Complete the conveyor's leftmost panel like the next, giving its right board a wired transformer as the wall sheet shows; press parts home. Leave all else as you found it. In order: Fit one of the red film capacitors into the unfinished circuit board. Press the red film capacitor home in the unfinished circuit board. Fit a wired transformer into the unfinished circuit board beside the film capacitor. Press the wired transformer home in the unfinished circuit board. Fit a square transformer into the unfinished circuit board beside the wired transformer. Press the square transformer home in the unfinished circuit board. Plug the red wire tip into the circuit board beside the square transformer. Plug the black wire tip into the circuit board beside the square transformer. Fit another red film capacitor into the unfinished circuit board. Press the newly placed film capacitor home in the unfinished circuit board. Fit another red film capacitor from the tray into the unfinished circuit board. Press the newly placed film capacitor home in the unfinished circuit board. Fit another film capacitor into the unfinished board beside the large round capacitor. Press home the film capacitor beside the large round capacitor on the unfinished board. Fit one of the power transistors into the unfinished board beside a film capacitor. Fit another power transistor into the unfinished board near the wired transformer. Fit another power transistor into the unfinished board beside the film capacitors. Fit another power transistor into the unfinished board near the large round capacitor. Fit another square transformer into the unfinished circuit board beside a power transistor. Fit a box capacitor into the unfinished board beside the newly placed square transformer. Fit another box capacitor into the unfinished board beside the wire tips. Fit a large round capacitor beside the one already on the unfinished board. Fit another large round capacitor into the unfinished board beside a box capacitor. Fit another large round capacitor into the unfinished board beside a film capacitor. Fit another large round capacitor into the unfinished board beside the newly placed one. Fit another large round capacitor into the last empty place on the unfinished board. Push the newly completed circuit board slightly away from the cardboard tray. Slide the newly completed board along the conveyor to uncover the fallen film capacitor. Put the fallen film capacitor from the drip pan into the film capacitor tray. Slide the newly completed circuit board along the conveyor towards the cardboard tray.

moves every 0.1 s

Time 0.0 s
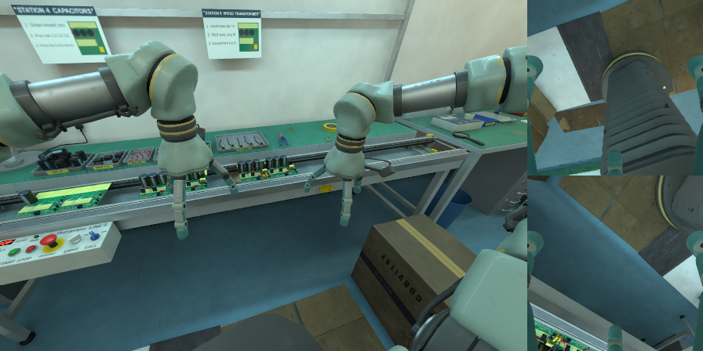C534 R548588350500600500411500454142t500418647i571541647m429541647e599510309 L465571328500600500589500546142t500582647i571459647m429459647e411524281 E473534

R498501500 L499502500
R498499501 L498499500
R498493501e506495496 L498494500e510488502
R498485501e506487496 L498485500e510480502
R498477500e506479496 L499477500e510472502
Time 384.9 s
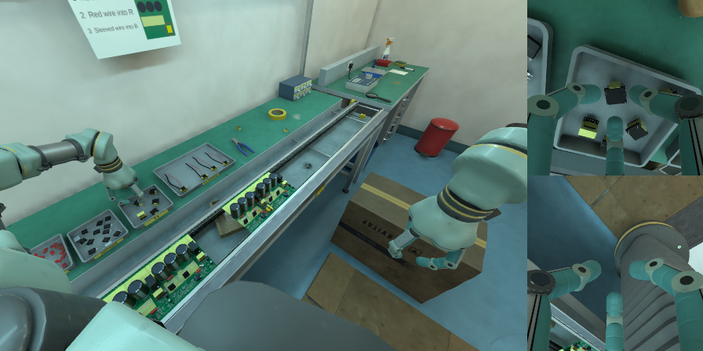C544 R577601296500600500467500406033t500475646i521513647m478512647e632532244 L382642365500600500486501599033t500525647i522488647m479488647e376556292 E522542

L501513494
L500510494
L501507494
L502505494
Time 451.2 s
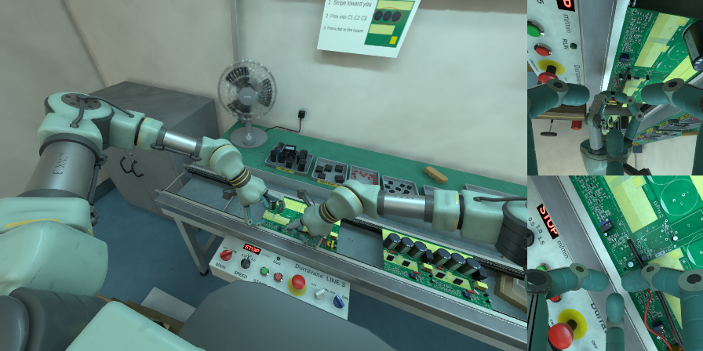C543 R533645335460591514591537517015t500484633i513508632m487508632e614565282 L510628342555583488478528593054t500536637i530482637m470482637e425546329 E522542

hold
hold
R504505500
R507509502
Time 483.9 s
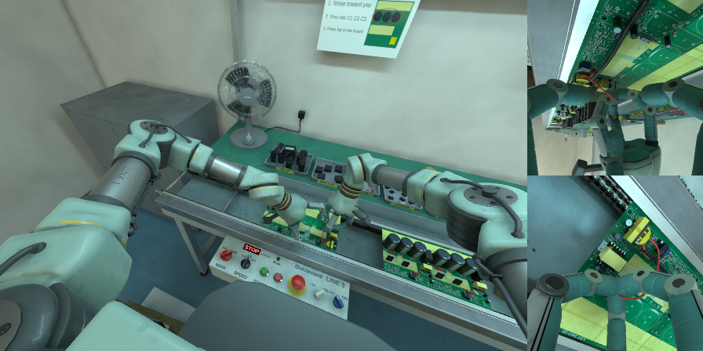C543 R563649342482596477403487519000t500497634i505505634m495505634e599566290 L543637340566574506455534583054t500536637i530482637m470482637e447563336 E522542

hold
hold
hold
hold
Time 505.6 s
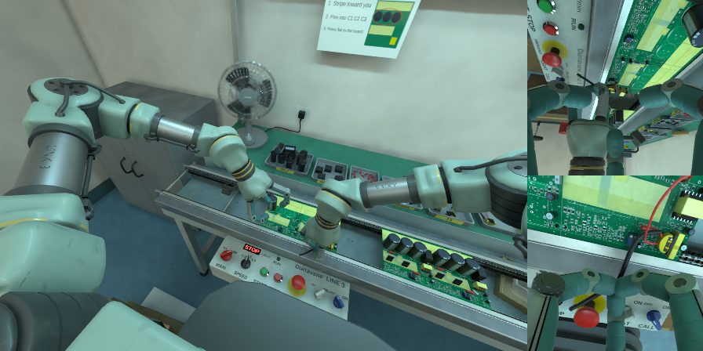C543 R545645323501600501581500441000t500494634i504504632m493505634e602548289 L511617338551586493468526591049t500533634i528484634m472484634e425539328 E522542

R508499494503480496500
R508500494503480496500
R508500495504480496500
R509500496505480496500
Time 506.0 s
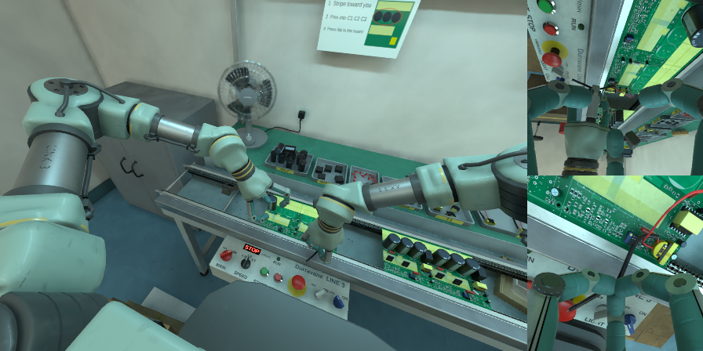C543 R548645321505600505593497463000t500494634i504504632m493505634e602545288 L511617338551586493468526591049t500533634i528484634m472484634e425539328 E522542

R509500496505480496500
R509499496505481495500
R509499497506481496500
R509500497507481496500
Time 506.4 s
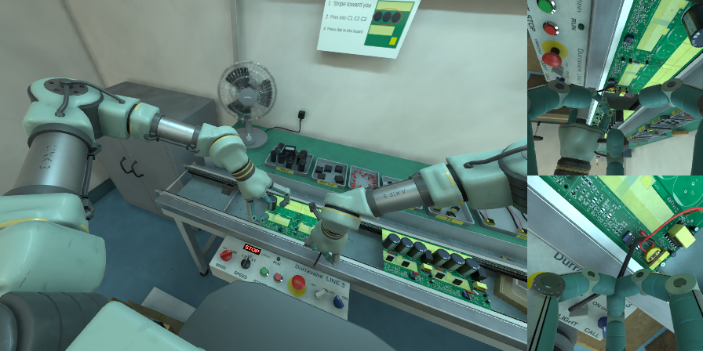C543 R550644321508599513599494488000t500494634i504504632m493505634e602541288 L511617338551586493468526591049t500533634i528484634m472484634e425539328 E522542

R510500497507481497500
R509500497507482497500e482500508
R507500498505488498500e484503508
hold
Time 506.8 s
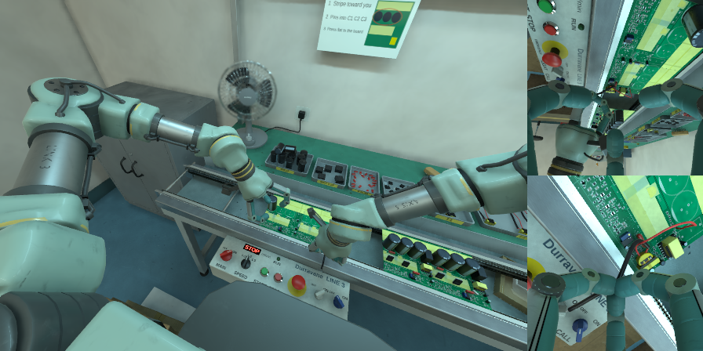C543 R552644320507597523599491508000t500494634i504504632m493505634e605540286 L511617338551586493468526591049t500533634i528484634m472484634e425539328 E522542

hold
hold
hold
hold
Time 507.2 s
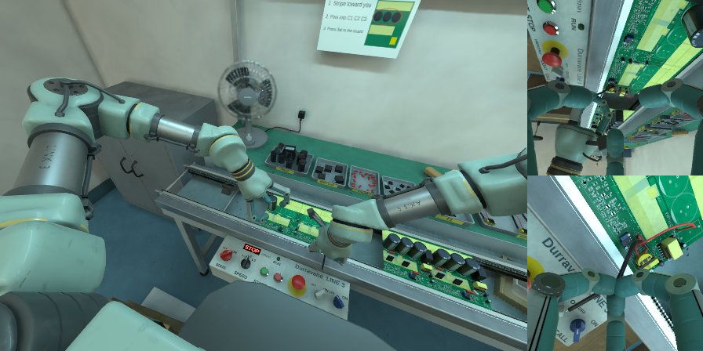C543 R552644320507597524599491510000t500494634i504504632m493505634e606541286 L511617338551586493468526591049t500533634i528484634m472484634e425539328 E522542

R503501499
hold
hold
R506501499503493499500
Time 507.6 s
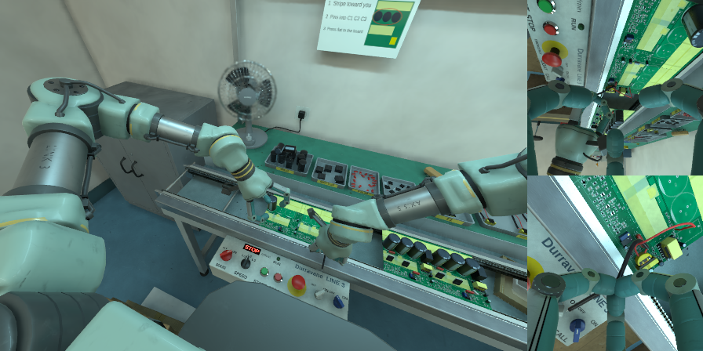C543 R553644321507597524599491510000t500494634i504504632m493505634e606541286 L511617338551586493468526591049t500533634i528484634m472484634e425539328 E522542

R508501500506486499500
R510500499508481499500
R509500499509481499500e489501506
R509500500509481499500e495508504
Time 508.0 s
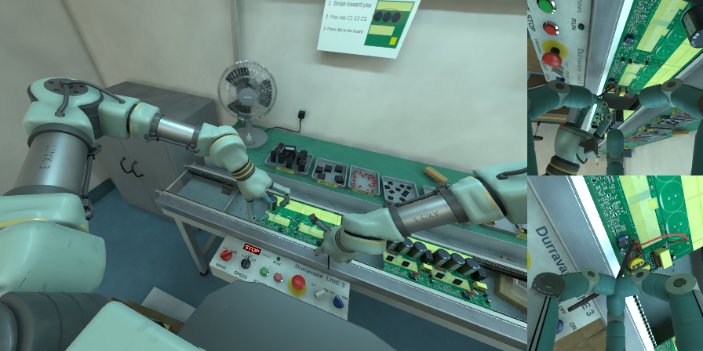C543 R555643321501594534594487531000t500494634i504504632m493505634e610540284 L511617338551586493468526591049t500533634i528484634m472484634e425539328 E522542

R509501500509481500500e500511502
R509500501509481501500e505513499
R509500501509482501500e504515499
R508500502509482502500e505515498
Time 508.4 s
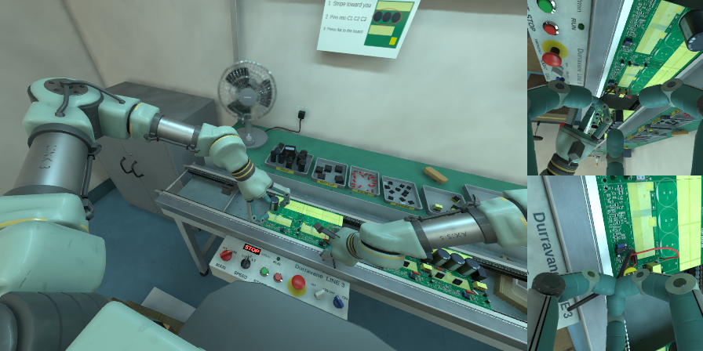C543 R557643322491590543584484551000t500494634i504504632m493505634e621547277 L511617339551586493468526591049t500533634i528484634m472484634e425539328 E522542

R507501502509481502500e504516498
R508501503509481503500e504516497
R508501503509481503500e504515497
R508501503508482504500e503514497
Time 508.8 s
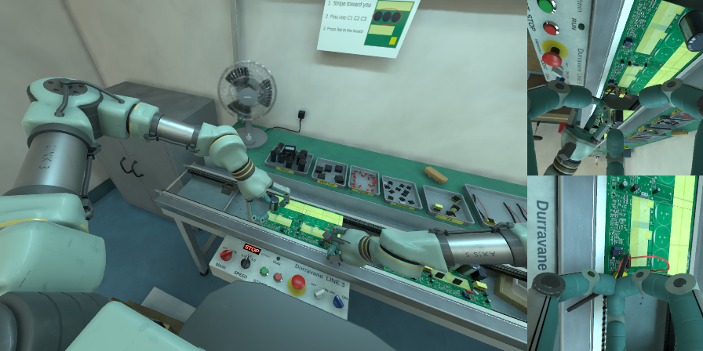C543 R559642323477584549570479568000t500494634i504504632m493505634e631554268 L511617339551586493468527591049t500533634i528484634m472484634e425539328 E522542

R507501504508482505500e502513498
R506502504508482506500e499511501
R506501504508482506500e496509504
R505501504508481506500e492502510
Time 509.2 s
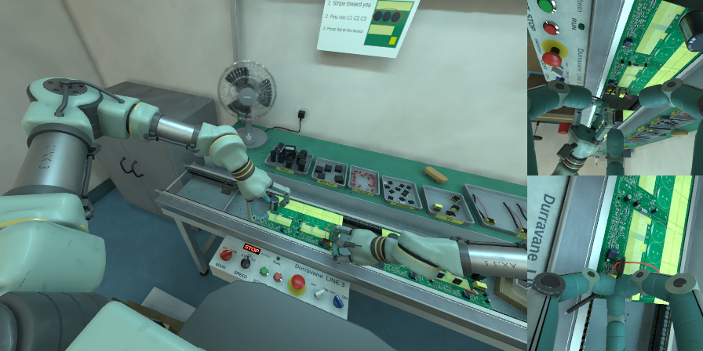C543 R560642325460577550555477580000t500494634i504504632m493505634e638560259 L511617339551586493468527591049t500533634i528484634m472484634e424539328 E522542

R505502504507481507500e489497515
R505503505507481507500e484489523
R505501506507483507500
R504501504505488505500
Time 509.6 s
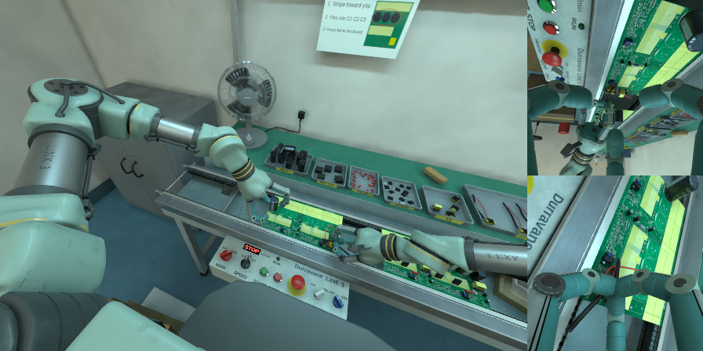C543 R561643327443568545537473589000t500494634i505504632m493505634e638558259 L511618339551586493468527591049t500533634i528484634m472484634e424539328 E522542

R502501502
hold
hold
hold
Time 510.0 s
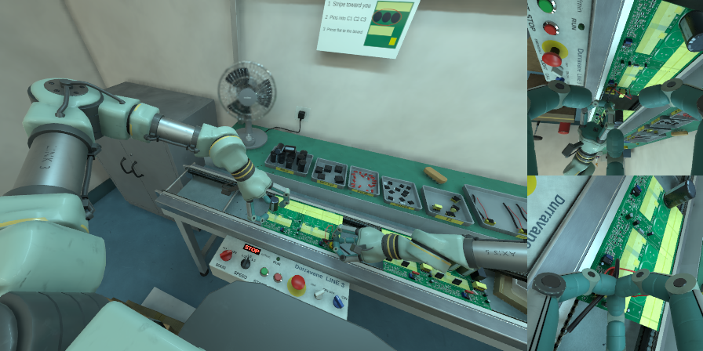C543 R561642327441567544535473589000t500494634i505504632m493505634e637557260 L511618339551586493468527591049t500533634i528484634m472484634e425539328 E522542

hold
hold
hold
hold
R501501501 L521506489t500502502i503498503m497498503
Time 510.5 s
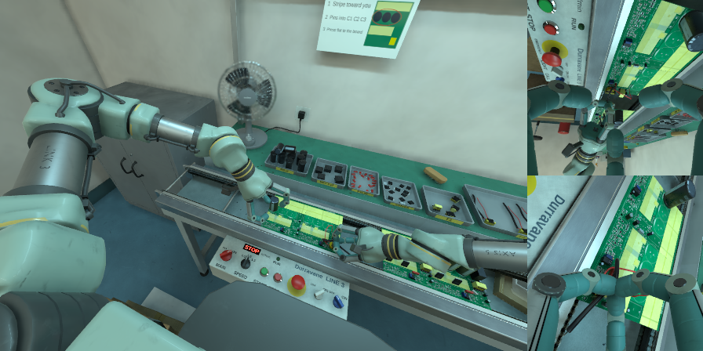C543 R561642327441567544535473589000t500494634i505504632m493505634e637557260 L511618339551586493468527591049t500533634i528484634m472484634e425539328 E522542

L539511481
L553514474501501501500
L554515474e526510510
L553514474e526511509
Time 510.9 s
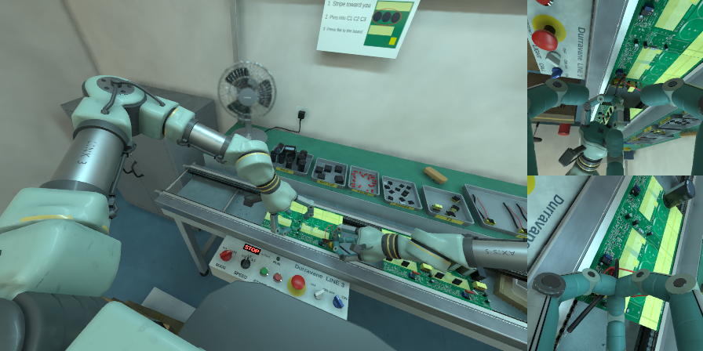C543 R561642327441567544535473589000t500494634i505504632m493505634e637556261 L527621332551586493468526591054t500535636i531482637m469482637e441540334 E522542

L550514476e522513507
R501500500 L542511479e514512504
L531511484500499500500
L518506490
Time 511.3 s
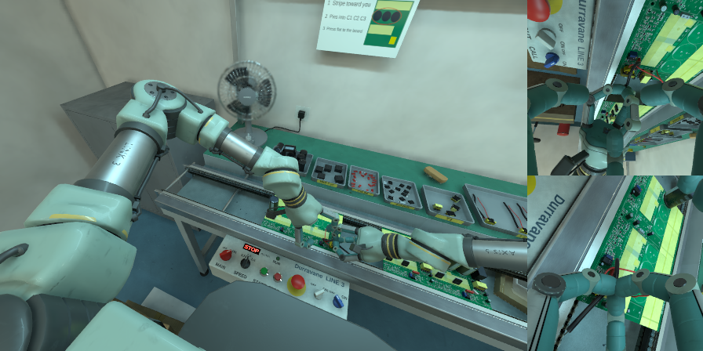C543 R560642327441567544535473589000t500494634i505504632m493505634e637556261 L543625324551586494467526591055t500535636i531482637m469482637e458543337 E522542

hold
hold
hold
L501502497
hold
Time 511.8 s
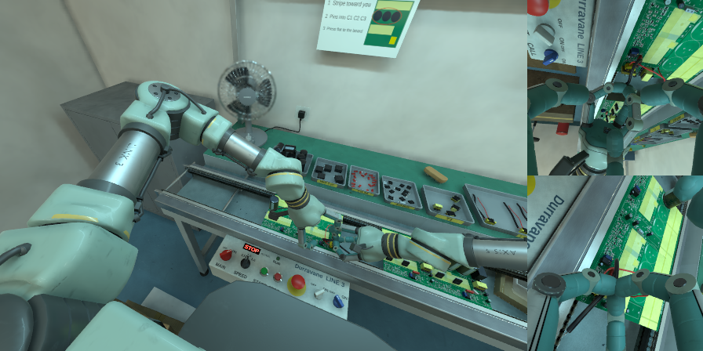C543 R560642327441567544535473589000t500494634i505504632m493505634e637556261 L544625324551586494467526591055t500535636i531482637m469482637e460544337 E522542

hold
R503499501
R503496502
R503495503
